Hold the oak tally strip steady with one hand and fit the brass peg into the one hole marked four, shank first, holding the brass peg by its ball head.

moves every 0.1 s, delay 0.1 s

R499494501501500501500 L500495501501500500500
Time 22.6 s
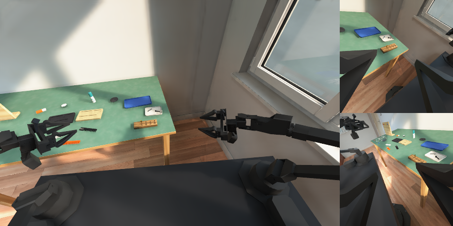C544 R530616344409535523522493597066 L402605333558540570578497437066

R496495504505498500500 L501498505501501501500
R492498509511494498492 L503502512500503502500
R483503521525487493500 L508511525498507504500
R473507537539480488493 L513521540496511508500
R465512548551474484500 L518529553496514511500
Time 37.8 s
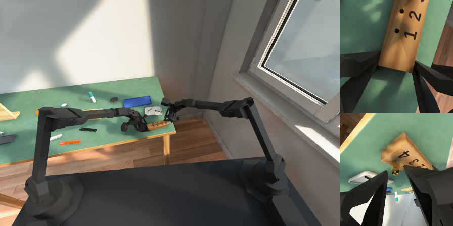C544 R487672406441580514489510401029 L462679393543589518530505405050

R513452504 L503495500
R520446502 L489491504502504499500
R526442499504501503500 L473487509502507499500
R529439497 L457486512502509499500
R529439497 L445487517501509499500
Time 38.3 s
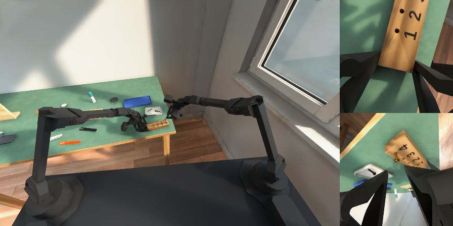C544 R494662404441579515489510401029 L459679393544588515523505403050

R524447498 L446491520501508499500
R519456499 L455495519500507499500
R512467500 L471495514501505499500
R506474501 L485495510501502499517
hold
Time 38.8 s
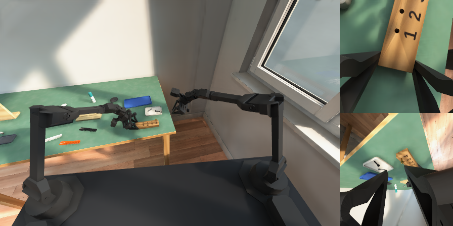C544 R502651402441579515489511401029 L442680397545589509512504401050

hold
L497495508502499499500
L497494508
L495486508503499499500
L492476507
L486465506504498499500
L480453505
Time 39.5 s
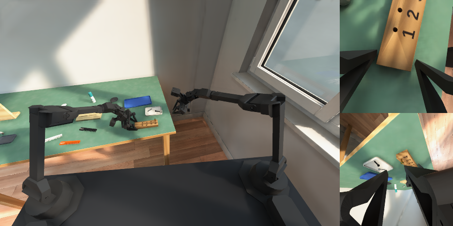C544 R502651402441579515489510401029 L441678397545589508511503401066

L477441503
L476436501
L479439503504499498500
L484446506505499498500
L490460506
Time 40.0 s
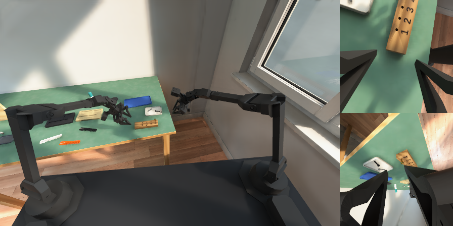C544 R502651402441579515489510401029 L432661396546588510512504401066

L495470507
hold
hold
hold
hold
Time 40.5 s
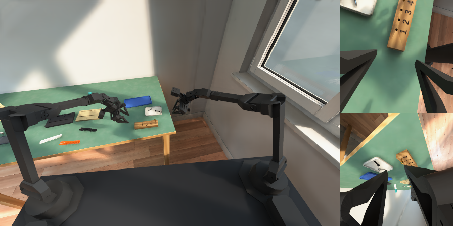C544 R502651402441579515489510401029 L432659396546588509512504401066

hold
hold
hold
hold
hold
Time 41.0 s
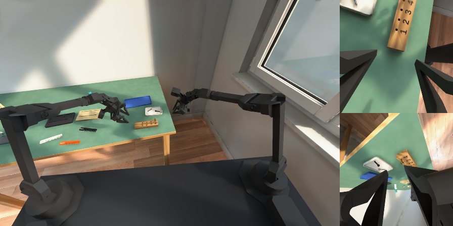C544 R502651402441579515489510401029 L432659396546588509512504401066

done
